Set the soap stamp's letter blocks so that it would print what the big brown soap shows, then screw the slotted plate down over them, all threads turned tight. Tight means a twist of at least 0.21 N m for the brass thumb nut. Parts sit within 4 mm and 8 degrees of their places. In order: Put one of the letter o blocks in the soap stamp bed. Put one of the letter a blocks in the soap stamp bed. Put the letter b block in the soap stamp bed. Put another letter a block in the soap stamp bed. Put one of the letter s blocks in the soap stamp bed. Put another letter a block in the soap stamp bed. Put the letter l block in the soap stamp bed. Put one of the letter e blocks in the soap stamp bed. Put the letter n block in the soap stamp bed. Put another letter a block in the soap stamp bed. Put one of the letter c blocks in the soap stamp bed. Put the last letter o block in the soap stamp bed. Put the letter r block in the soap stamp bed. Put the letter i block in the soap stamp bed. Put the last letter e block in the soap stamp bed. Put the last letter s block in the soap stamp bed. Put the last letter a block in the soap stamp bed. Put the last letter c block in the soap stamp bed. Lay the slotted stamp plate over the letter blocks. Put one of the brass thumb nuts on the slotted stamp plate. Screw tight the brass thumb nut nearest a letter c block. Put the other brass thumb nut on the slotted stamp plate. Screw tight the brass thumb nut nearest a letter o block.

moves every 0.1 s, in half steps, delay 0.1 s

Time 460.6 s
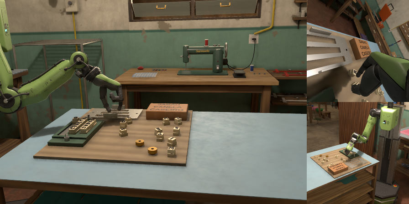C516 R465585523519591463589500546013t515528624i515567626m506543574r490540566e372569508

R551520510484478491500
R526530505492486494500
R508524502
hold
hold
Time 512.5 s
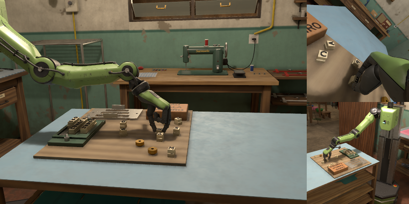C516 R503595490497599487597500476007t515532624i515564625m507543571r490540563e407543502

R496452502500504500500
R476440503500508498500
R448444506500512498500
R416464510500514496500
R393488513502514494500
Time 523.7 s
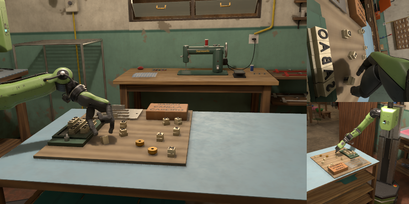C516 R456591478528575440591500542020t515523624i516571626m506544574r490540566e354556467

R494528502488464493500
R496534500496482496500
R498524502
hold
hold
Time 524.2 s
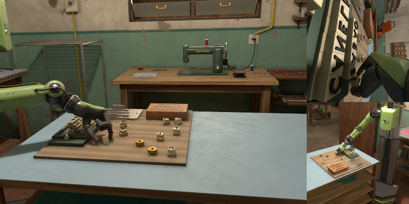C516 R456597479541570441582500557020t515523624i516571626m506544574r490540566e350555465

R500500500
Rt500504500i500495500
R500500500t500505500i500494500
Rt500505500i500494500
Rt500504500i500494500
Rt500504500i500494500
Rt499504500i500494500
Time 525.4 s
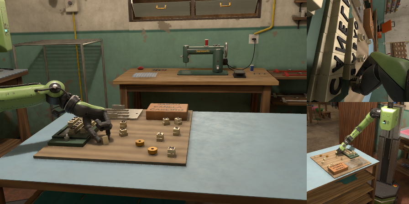C516 R456597478541570441582500557008t515529625i516561626m506544573r490540564e350555465

Rm500500497r500500497
hold
R500498500500502500500
R502484500504514504500
R506470502510528506500
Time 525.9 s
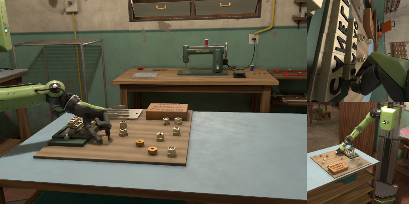C516 R456597478539570441583500555008t515529625i516561626m506544570r490540561e351555466

R510472502520544509500
R512484499529556511500
R514492497532562508500
R512494497534564506500
R510494494534564502500
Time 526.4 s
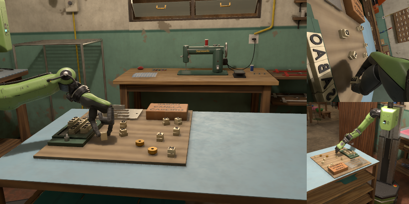C516 R457592478507585448599499512008t515529625i516560626m506544570r490540561e363559475

R508494494532564498500
R508496492532564494500
R506498494530564491500
R504498492529564485500
R502496492527566481500
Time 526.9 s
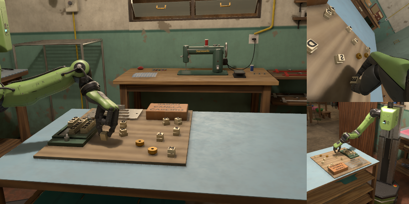C516 R459592478489597479589500454008t515529625i516560626m506544570r490540561e372559479

R502496492525564479500
R500498494525562475500
R498500496524558467500
R498504496524552461500
R498510496520536463500
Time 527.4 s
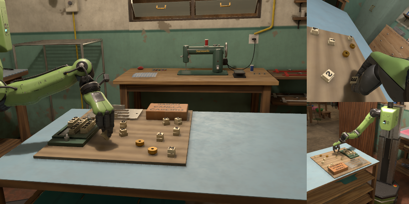C516 R460592478509600504550499414008t515529625i516560626m506544570r490540561e371558477

R498514498516520467500
R496512498509510480500
R494508498
R494506498
R492504498
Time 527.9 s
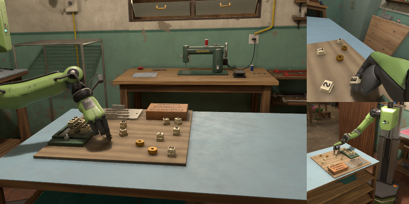C516 R459595477529595512537500407008t516529625i516561626m506544570r490540561e364558473

R492504498500502502500
R492506496
R494506498
R494506498500500500500
R496504498
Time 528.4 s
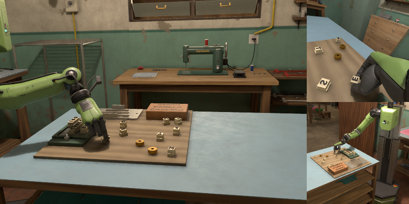C516 R457595477529595511536500407008t516530625i516561626m506544570r490540561e363558473

R498504498
hold
hold
hold
Rt500503499i500498499m500500499
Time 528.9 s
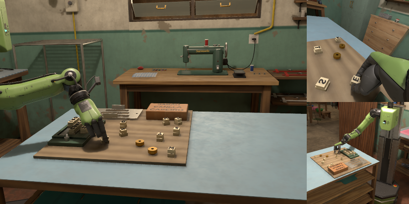C516 R457596476529595511536500407008t516529625i516561626m506544570r490540561e363558472

Rt500501500i500499500m500500501
Rt500499500i500502500m500500501
Rt500497500i500503500m500500501
R500500500t500496500i499504500m500500499
Rt500493500i499509500m500500501r500500501
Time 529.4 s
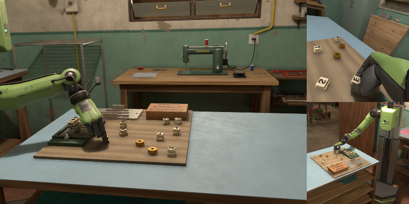C516 R457596476529595511536500407012t515527625i516563626m506544570r490540561e363558472

Rt500496500m500500502r500500503
Rr500500504
Rm500500502
Rr500500502
Rm500500502
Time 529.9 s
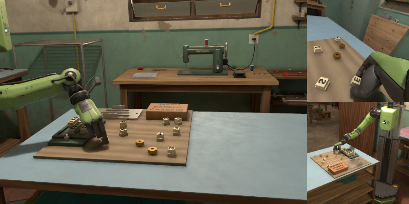C516 R457596476529595511536500407021t515522625i515571626m506544574r490540566e363558472

hold
Rm500499501
hold
R500496500
R500490502
R500482502498500500500
R500474500496500498500
R500464500496504500500
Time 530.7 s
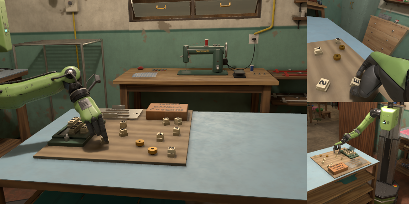C516 R457593476529595510536498407020t515522625i515572626m507543574r490540566e363557472

R498454502498510502500
R502458504495506512500
R508476504490492533500
R508502502490484539500
R506526500495482522500
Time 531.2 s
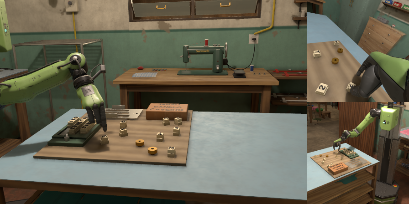C516 R457585477511599504539499408020t515522625i515572626m507543574r490540566e373557476

R500530500498486508500
R496516500
R498504500
hold
hold
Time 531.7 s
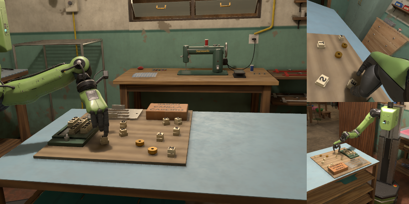C516 R457590477508600504544500410020t515522625i515572626m507543574r490540566e372558477

R500480500504512492500t500504499i501495499
R498466500505522486500t500506499i501493499m500500498r500500498
R498488500507518484500t500503499i500496499m499500500r499500500
R498522500505508484500t500503499i500497499m500500498r500500499
R498526498504502490500t499499500i499502500m500500501r500500502
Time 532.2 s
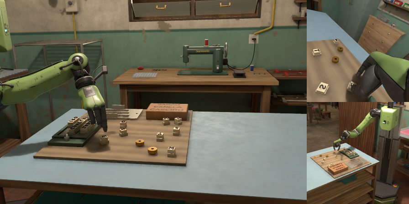C516 R457588477519598507534500406013t516527624i516566625m506543573r490540565e370557475

Rr500500501
Rt500498501
hold
R498502502500500498500
R496512500502498494500
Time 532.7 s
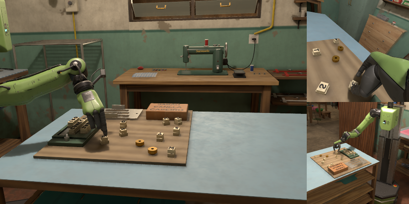C516 R457589477521597507534500406015t515525624i515568625m506543574r490540566e368557474

R496522500504498490500
R498526500504496492500
R498522500502494496500
R500514500
hold
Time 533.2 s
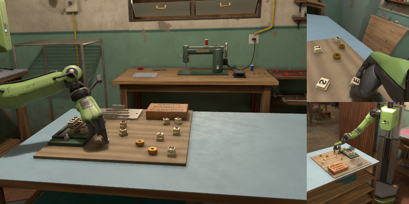C516 R457595477526596510537500407015t515525624i515568625m506543574r490540566e364558473

R500500502
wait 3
Rt500506500i500496500
hold
Ri500496500
Rt500504500i501496500
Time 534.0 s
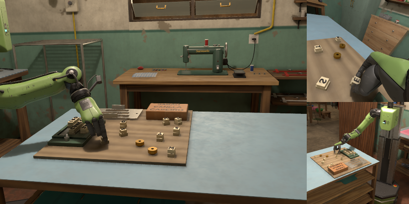C516 R457595477526596510537500407009t515530624i515565625m506543574r490540566e364558473

Rt500504500i501496500
Rt500501500i500499500
Rt500502499i500498499m500500499r500500499
Rm500500498r500500498
Rt500505499i500496499m500500497r500500497
hold
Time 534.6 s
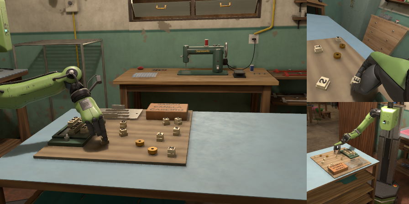C516 R457595477526596510537500407007t515531625i515563625m506543572r490540563e364558473

Rr500501499
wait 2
R504500502491486520500
R508500502482470537500
R510500504478456539500
R506500504478450533500
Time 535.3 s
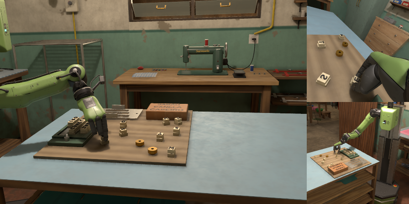C516 R457595477509600504550499413007t515532625i515563625m507543571r490541563e370558477

R502502504479446527500
R502502506479446523500
R502502506477444519500
R500502506477442515500
R498502506475442511500
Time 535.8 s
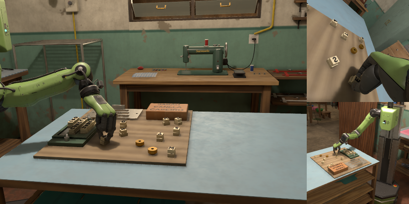C516 R457595477489598482585500448007t515532625i515563625m507543571r490541563e370559478

R498502506474442509500
R498502506472444507500
R496504506472444505500
R494504506472444501500
R494504506470444497500
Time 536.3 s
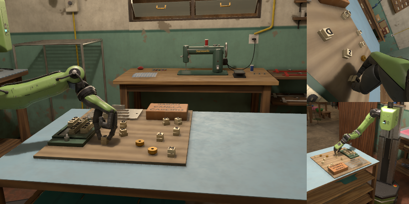C516 R457595478499589455600500498007t515532625i515564625m507543571r490541563e363559475

R492504504470444495500
R492504502470444491500
R492504502471444489500
R492504502475448487500
R494504502486468491500
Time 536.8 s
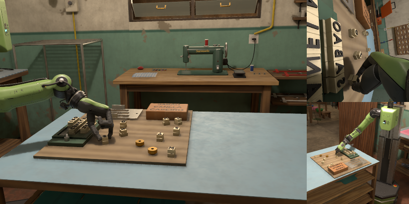C516 R457595478533573440588500548007t515532625i515564625m507543571r490541563e351555466

R498502500494488496500
R500502500
hold
hold
hold
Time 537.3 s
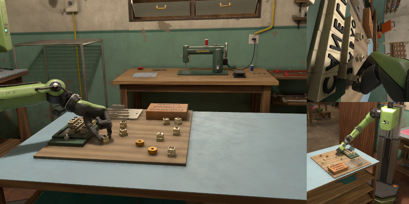C516 R457596478541569441582500557007t515532625i515564625m507543571r490541563e350555465

hold
hold
hold
Rt501502500i500498500
Rt501500500i500499500
Rt500498500i500501500
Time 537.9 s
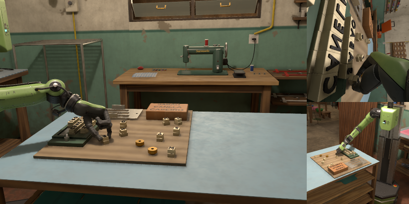C516 R457596478541569441583500557007t515532625i515564626m507543571r490541563e350555465

Rt500497500i500503500
Rt500496500i500504500
R500500500500500500500t500496500i500504500
Rt500496500i500501500m500500502r500500502
Rt500498500r500499502
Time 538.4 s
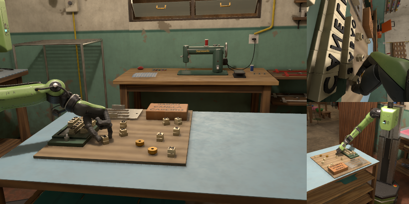C516 R457596478541569441583500556014t515527625i515568626m506543571r490541563e350555465

Rm500500502r500499502
Rm500500502
Rr500500501
hold
R500496500
R500490500
R500484502504510502500
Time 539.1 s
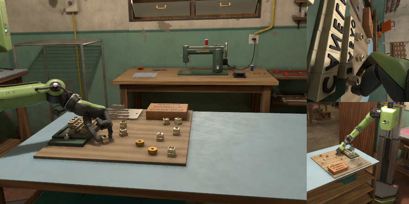C516 R457595478541569440583500556015t515525625i515568626m507543574r490540566e350554464

R502478502512528505500
R508478500522546509500
R510486498531560511500
R510492498537568510500
R508494496538572506500
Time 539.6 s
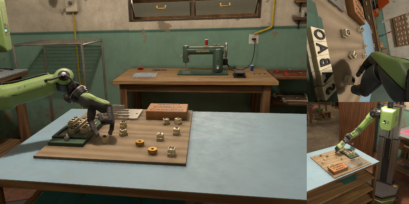C516 R457591478510584447599498516015t515525625i515568626m507543574r490540566e361558472

R506494494538572502500
R504494492536574496500
R504494490534574490500
R502496492531572486500
R498498492529572483500
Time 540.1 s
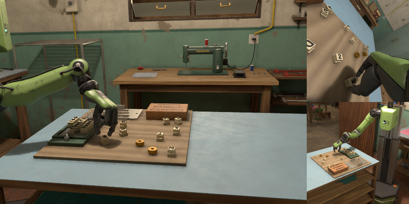C516 R457591478489598483583500445015t515525625i515568626m507543574r490540566e372558478

R496498492529572477500
R496498492527572471500
R494498494526568463500
R492498496521552469500
R496498498509524484500
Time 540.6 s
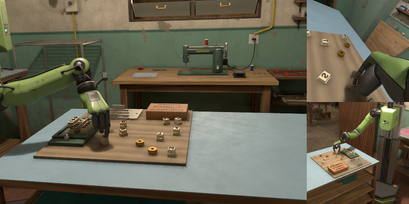C516 R457591477511599505543500410015t515525625i515568626m507543574r490540566e370558476

hold
R502500500500500500500
hold
R500508500500498500500
R500524498500494498500
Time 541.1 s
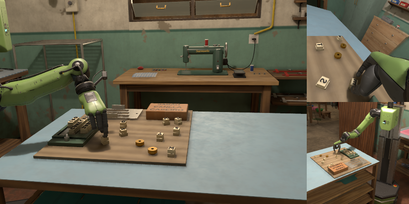C516 R457591477513599506541500409015t515525625i515568626m507543574r490540566e370558476

R500528498500494498500
hold
R500504500
hold
hold
Rt500507500i500494500
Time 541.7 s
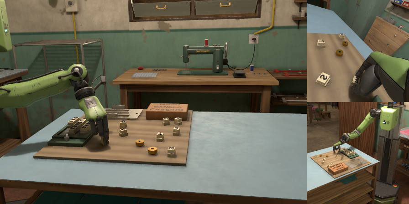C516 R457595477514599507543500410015t515525625i515568626m507543574r490540566e368558476

hold
Rt500507500i500493500
Ri500495500
Rt501504498i501495498m500500499r500500499
Rm500500498r500500498
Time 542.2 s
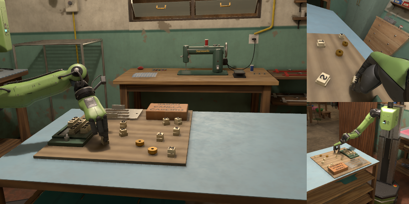C516 R457595477514599506543500410007t515531625i515562626m507543574r490540566e368558476

Rm500500497
Rt500504499i500497499r500500498
hold
hold
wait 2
R502498502500500500500
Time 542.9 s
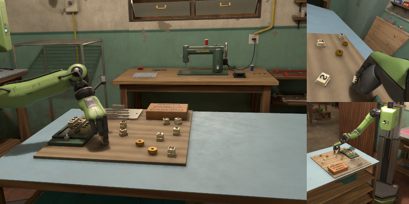C516 R457595477514599506543500410007t515531624i515562625m507543571r490540563e368558476

hold
hold
hold
R502500502493484512500
R504502502485466525500
R506502504481456527500
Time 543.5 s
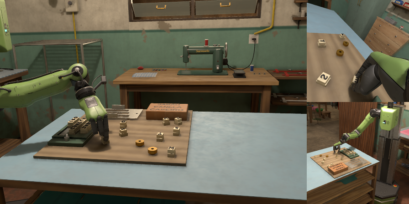C516 R457595477508600504550500413007t515531624i515562625m507543571r490540563e370558477

R504500504481454525500
R502500504481452521500
R502500506483454517500
R502502504488470509500
hold
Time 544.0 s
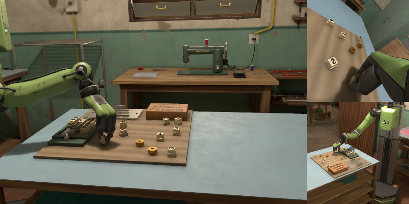C516 R458595477490599487581500441007t515531624i515562625m507543571r490540563e371559478

hold
R500476500500508500500
R496452502500514500500
R481438513500512498500
R459440528500506494500
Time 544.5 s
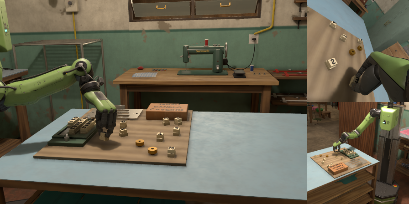C516 R457589477489598486578500438007t515531624i515562625m507543571r490540563e373557477

R432462545500492490500
R409486558501476488500
R399500565501464488500
R401502565503458488500
R411502560504458490500
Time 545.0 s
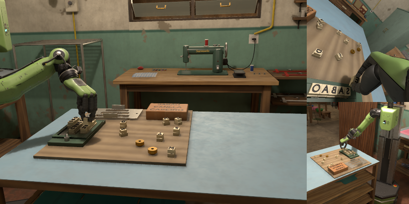C516 R437582491502599486587491452007t515531624i515562625m507543571r490540563e352557468

R422504554504458492500
R442508541504462494500
R459512530504470496500
R479512517502482498500
hold
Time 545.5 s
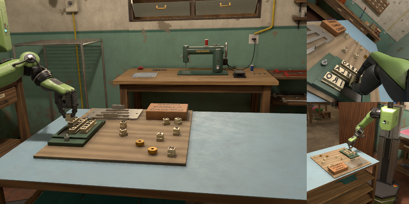C516 R421583501513599491597486482007t515531624i515562625m507543571r490540563e337549459

R498502502
hold
R498502502502500500500
R498512500506500500500
R496522498510502500500
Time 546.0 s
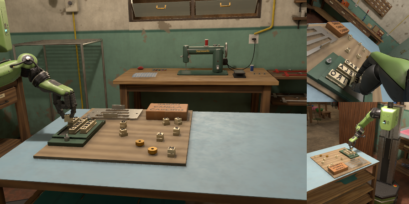C516 R421584502513599492598486484007t515531624i515562625m507543571r490540563e336549459

R498526498510500500500
R500524500510500498500
R500520500508500498500
R498514500508500500500
R494508500510502498500
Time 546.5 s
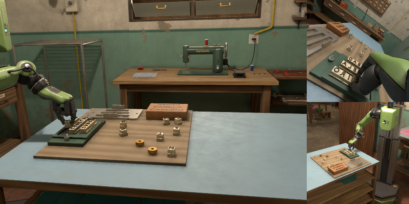C516 R420590502514599500597486482007t515531624i515562625m507543571r490540563e333546456

R494504500512502497500
R498504504492502504500
R504504508473500517500
R509502512471500521500t499503499i501495499m500500499
R508502508479500521500
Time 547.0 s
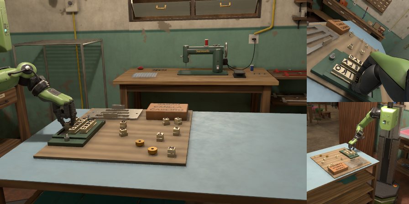C516 R420591503508599494598491482007t515531624i515563625m507543571r490540563e334556467

R504502502491500512500
hold
hold
R500500500500500500500
Rt500503500i500497500
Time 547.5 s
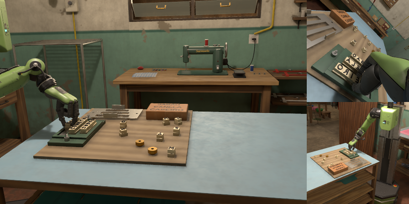C516 R421591503500599487598497482007t514531624i516563626m507543570r490540563e337560471

Rt500501500i500499500
Rt500499500i500501500
Rt500498500i500502500
R500498502t500497500i500503500
R500494502
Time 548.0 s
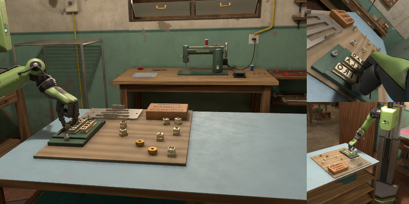C516 R421592503500599487598497482010t514529625i515564626m507543570r490540563e337560471

R500486500498500500500m500500501
R500478500m500500502r500500502
R502472500498502498500t501500500
R516472497502512498500m500500502r500500502
R534476496506524498500m499500502
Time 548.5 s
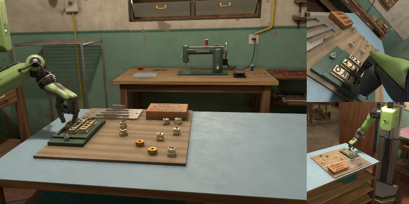C516 R421587503501599486598496480012t515528625i515566626m507543572r490540565e340560471

R562486493512534497500r500500501
R584494488516542495500
R599498483520544493500
R607498483520544491500
R609498483519538489500
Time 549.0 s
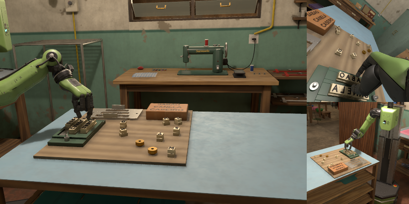C516 R441584500502600499585497448012t515528625i515567626m506543574r490540566e361564481

R609500483519534485500
R607500483519528483500
R603500483517524485500
R591500484513518485500
R579500486511514485500
